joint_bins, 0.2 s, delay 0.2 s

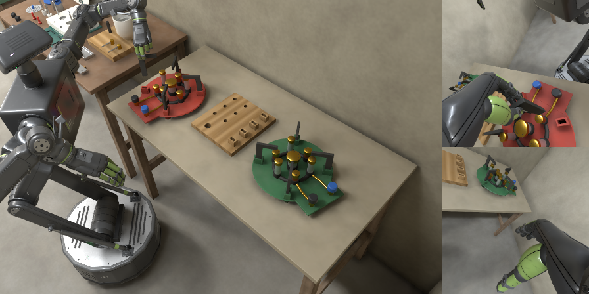R joints 63 107 -22 132 -76 83 -145, 297 -359 1154, 1 1 -100, 100 -1 1, 96, tips 15 -12 123, 21 106 124, 4 106 125, -13 107 122, -28 104 102. L joints 100 88 -79 108 130 -90 -58, 329 347 1082, 1 -1 -100, -8 100 -1, 5, tips 14 -38 124, 24 -57 125, 7 -58 126, -10 -43 56, -22 -41 51. Torso joints 406. Base. Camera 690 -1062 2082, -3 65 -76, 100 -3 -6

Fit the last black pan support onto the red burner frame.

128 128 128 128 128 128 128 255 128 128 128 128 128 128 128 128 128 128 128 128 128 128 128 118 131 121 128 125 131 106 0 128 128 128 128 128 128 128 128 128 128 128 128 128 128 128 128 128 128 128
